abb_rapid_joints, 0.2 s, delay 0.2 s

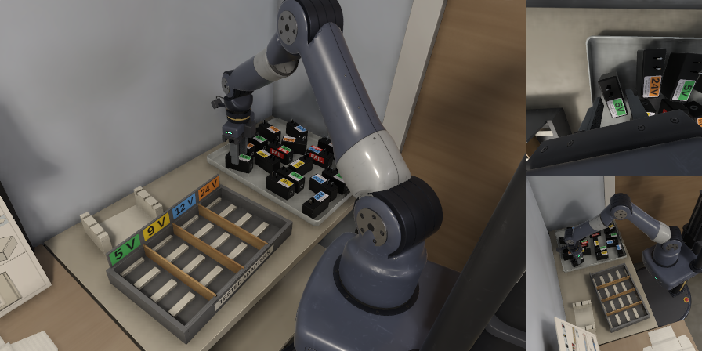R joints 30 54 71 0 56 -34, 524 -268 51, -1 0 -100, 7 -100 0, 43. Torso joints 499. Base. Camera 53 535 705, 35 -71 -62, -89 -46 3
MoveAbsJ [30.0,54.2,70.7,-0.2,55.5,-34.0], vmax, fine, tool0;
g_MoveTo 42.7;
Set_torso [498.9];
Set_base [0.0,0.0,0.0];

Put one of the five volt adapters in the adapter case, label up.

MoveAbsJ [30.0,54.3,70.5,-0.2,55.6,-33.9], vmax, fine, tool0;
g_MoveTo 23.6;
Set_base [-0.1,0.1,0.0];
